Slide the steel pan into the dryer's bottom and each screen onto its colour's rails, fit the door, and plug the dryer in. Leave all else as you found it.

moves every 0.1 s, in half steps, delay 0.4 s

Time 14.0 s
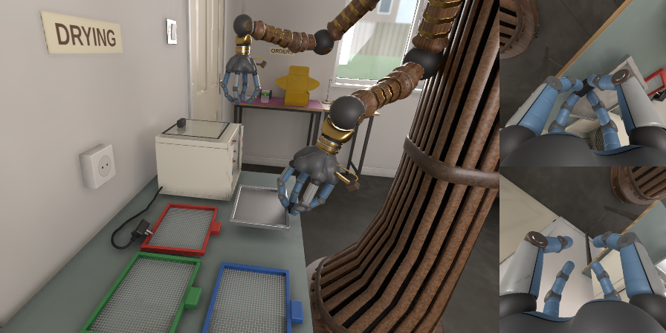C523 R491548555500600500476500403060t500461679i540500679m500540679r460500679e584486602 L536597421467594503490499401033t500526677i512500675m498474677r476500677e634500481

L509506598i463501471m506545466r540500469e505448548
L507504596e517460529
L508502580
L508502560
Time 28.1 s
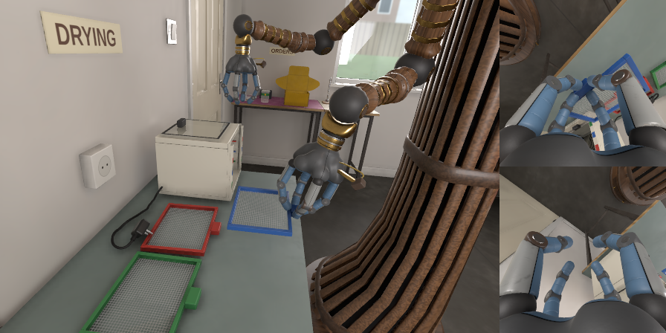C523 R491548555500600500476500403060t500461679i540500679m500540679r460500679e584486602 L535591409472596502489499401033t500526677i514499676m498473677r477501677e627505476

L510484606e527438552
L510484604i463501471m507545466e512428561
L510482602e506424562
L507482598e509430549
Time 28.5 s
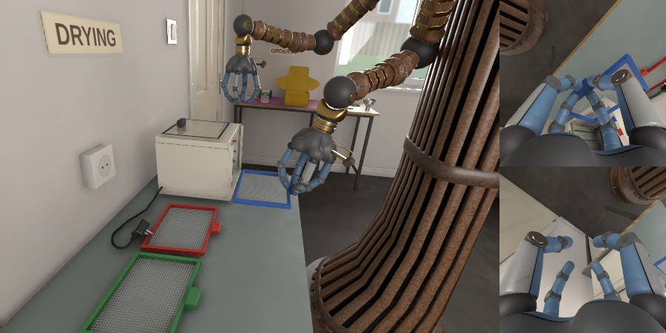C523 R491548555500600500476500403060t500461679i540500679m500540679r460500679e584486602 L537588433472596502489499401033t500526677i514500676m499473677r477501677e635492491

L508486580e509446533
L507490556e506462522
L504494526
Lt500469479m507545465r539498469
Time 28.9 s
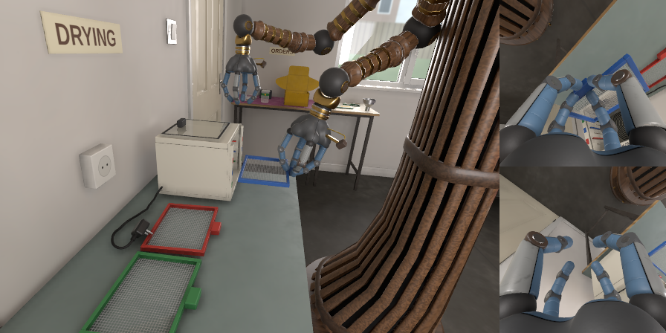C523 R491548555500600500476500403060t500461679i540500679m500540679r460500679e584486602 L539584456472596502489499401033t500526677i514500676m499473677r477501677e639476504

hold
Li463502472m508545465
L500498498
L490498499502500500500e490510497
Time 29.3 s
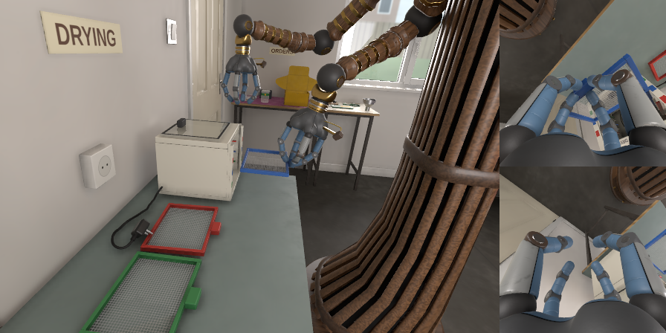C523 R491548555500600500476500403060t500461679i540500679m500540679r460500679e583486602 L540582467472596502489499401033t500526677i514500676m499473677r477500677e641467509

L480496498502500498500e487522491
L474496496e492534481
L472498499e499540472
L470500501e499540470
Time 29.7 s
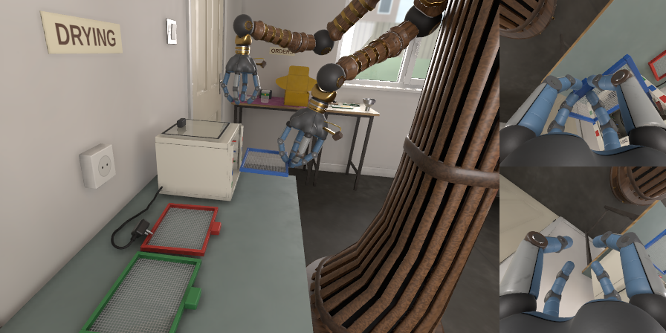C523 R491548555500600500476500403060t500461679i540500679m500540679r460500679e583486602 L539582467472596502489499401033t500526677i514500676m500473677r478500677e641467509

L468500501e490534479
L466500501i464502472m508546464e484536477
L462502504e485540471
L456502502e474534478
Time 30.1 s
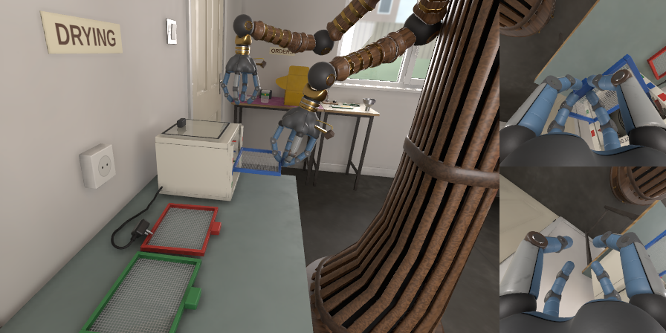C523 R491548555500600500476500403060t500461679i540500679m500540679r460500679e583486602 L533582467473596502489500401033t500526677i514500676m500473677r478500677e640474505

L452500501e459526492
L446498503t500468478i464501473r538498470e450520499
L444498503e448518499
L448498503e452516499
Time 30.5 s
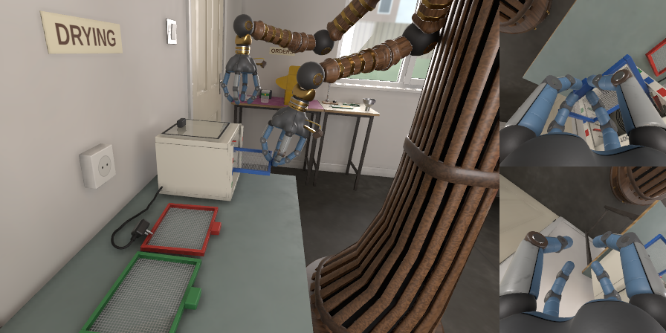C523 R491548555500600500476500403060t500461679i540500679m500540679r460500679e584486602 L524583468473596502489499401033t500526677i515500676m500473677r478500677e638482499

L458498502e460512498
L478498500
L496498498
hold
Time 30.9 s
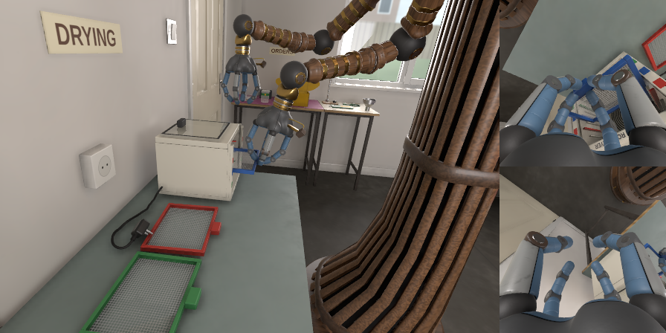C523 R491548555500600500476500403060t500461679i540500679m500540679r460500679e584486602 L512583469474596502489499401033t500526677i515500676m500473677r478500677e628486499

Li465501474m508546463
Lt500489492i486501490m505525484r515499489
Lt500514498i508500500m500492499r491500499
Lt500511496i509500500m500480506
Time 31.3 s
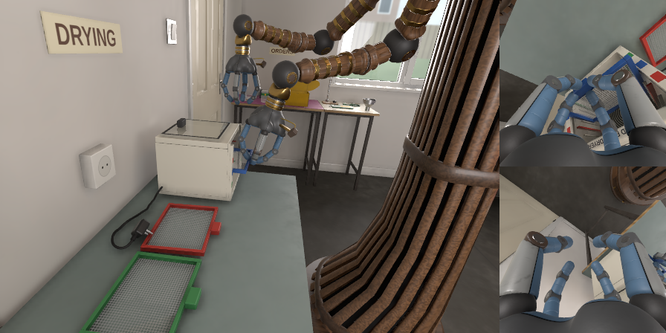C523 R491548555500600500476500403060t500461679i540500679m500540679r460500679e584486602 L508583470473596503489500401033t500525677i515500676m500473677r478500677e623488498

Lt500513497i509497500m499480506r491499499
Lt500507502i509499499m499480505r489500500
Lt500502505i509500500m500479504r489500503
Li513501503m500479503
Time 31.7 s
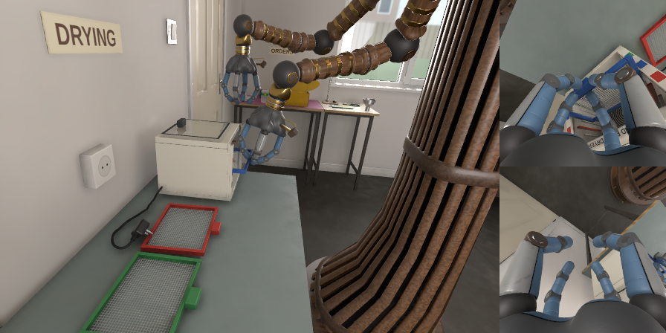C523 R491548555500600500476500403060t500461679i540500679m500540679r460500679e584486602 L508583470473596503489500401041t500532675i517501675m501472676r475500675e623488498

Li513501504m500479502r496500503
Lt500499501m500478500
Lm500478499
Lm500478497r501500500
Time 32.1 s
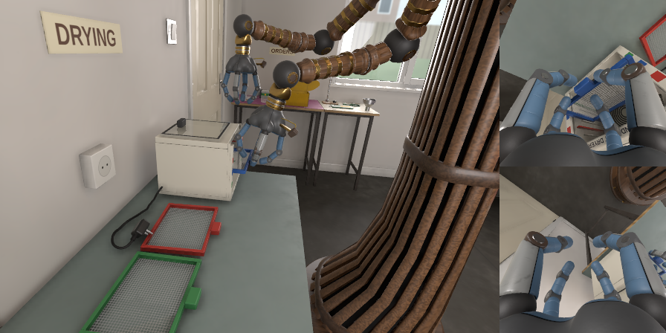C523 R491548555500600500476500403060t500461679i540500679m500540679r460500679e584486602 L508583470473596503489500401078t500541677i529499675m500444684r462500677e623488498

Lm500479496
Lm500479495
L502496498m500479493
L505478493500498498500m500479492
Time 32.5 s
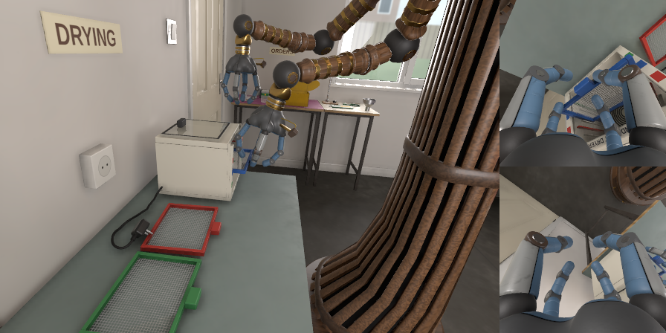C523 R491548555500600500476500403060t500461679i540500679m500540679r460500679e584486602 L508583470473596503489500401103t500540679i540500679m500417685r460500679e623488498

L513462489502492496500m500480491
L528474475501482494500m500481490e508496501
L543496462503472490500m500484490e508502497
L548506455505466487500m500486490
